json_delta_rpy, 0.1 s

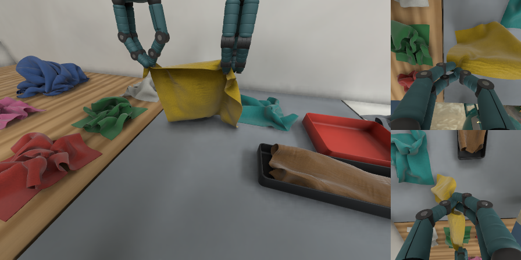R 465 -68 188, 0 0 -100, -96 29 0, 0, tips 0 -7 146, 12 1 145, -12 5 147. L 509 95 188, 0 0 -100, -28 -96 0, 0, tips 0 4 146, 12 -8 148, -12 -2 145. Base. Head 0 38. Camera 195 0 249, 79 0 -62, 0 -100 0

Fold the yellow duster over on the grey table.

{"right": {"position": {"x": -11.7, "y": 1.1, "z": 8.0}}, "left": {"position": {"x": -11.5, "y": 2.5, "z": 7.9}}}
